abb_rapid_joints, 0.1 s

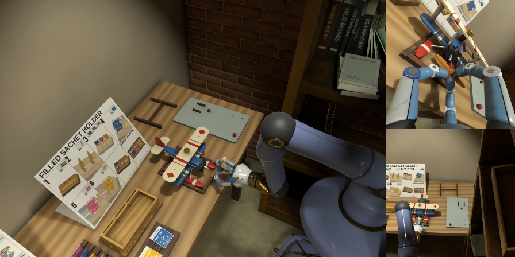R joints -28 62 -7 132 12 -87 79, 553 138 71, 95 18 -27, 26 -90 33, 11, tips 0 -13 132, 16 8 132, -8 4 132. Torso joints 573. Base. Camera 121 685 1075, 48 -48 -74, -74 -67 -5
MoveAbsJ [-28.2,62.0,-7.2,132.3,11.9,-86.8,79.1], vmax, fine, tool0;
g_MoveTo 10.9;
Set_thumb [0.0,-13.4,132.2];
Set_index [15.6,8.1,132.2];
Set_middle [-8.5,4.0,132.2];
Set_torso [573.3];
Set_base [0.0,0.0,0.0];

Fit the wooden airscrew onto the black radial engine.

MoveAbsJ [-28.7,71.8,-7.3,125.2,13.2,-100.7,78.9], vmax, fine, tool0;
g_MoveTo 0.0;
Set_thumb [0.0,-11.2,130.5];
Set_index [10.8,4.2,128.8];
Set_middle [-6.6,3.4,131.3];
Set_base [-0.2,0.0,0.0];
